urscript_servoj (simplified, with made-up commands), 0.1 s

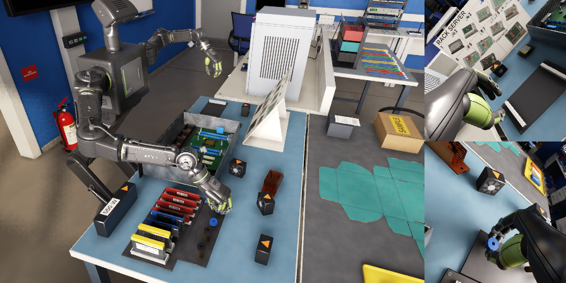R joints 74 54 -82 70 69 -46 22, 628 -394 26, 1 -1 -100, 100 0 1, 17, tips 15 30 124, 23 62 125, 6 60 126, -10 40 59, -21 40 54. L joints 90 105 -74 125 95 -65 6, 350 403 192, 0 -1 -100, -96 26 0, 23, tips 15 -28 124, 24 -66 126, 6 -66 125, -10 -40 66, -21 -40 59. Torso joints 418. Base. Camera 787 -1040 745, -23 80 -56, 95 30 3
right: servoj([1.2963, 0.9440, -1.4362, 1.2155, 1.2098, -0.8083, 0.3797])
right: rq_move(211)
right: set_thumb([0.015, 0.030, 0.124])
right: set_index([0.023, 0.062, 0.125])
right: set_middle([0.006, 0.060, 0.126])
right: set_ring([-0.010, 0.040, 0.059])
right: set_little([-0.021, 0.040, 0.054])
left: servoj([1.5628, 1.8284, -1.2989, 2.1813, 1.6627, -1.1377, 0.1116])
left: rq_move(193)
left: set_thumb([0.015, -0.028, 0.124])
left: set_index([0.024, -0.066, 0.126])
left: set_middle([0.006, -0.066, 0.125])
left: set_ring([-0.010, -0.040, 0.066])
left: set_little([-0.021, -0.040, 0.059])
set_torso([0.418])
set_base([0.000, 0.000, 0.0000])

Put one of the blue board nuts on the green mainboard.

right: servoj([1.3094, 0.9534, -1.4302, 1.2360, 1.2082, -0.8296, 0.3861])
right: rq_move(251)
right: set_thumb([0.015, 0.044, 0.120])
right: set_index([0.022, 0.054, 0.123])
right: set_middle([0.006, 0.054, 0.123])
right: set_ring([-0.010, 0.041, 0.057])
right: set_little([-0.021, 0.041, 0.053])
left: servoj([1.5632, 1.8302, -1.2989, 2.1821, 1.6636, -1.1374, 0.1105])
left: set_thumb([0.015, -0.027, 0.124])
left: set_index([0.024, -0.067, 0.125])
left: set_middle([0.007, -0.066, 0.125])
set_base([0.000, 0.000, 0.0002])
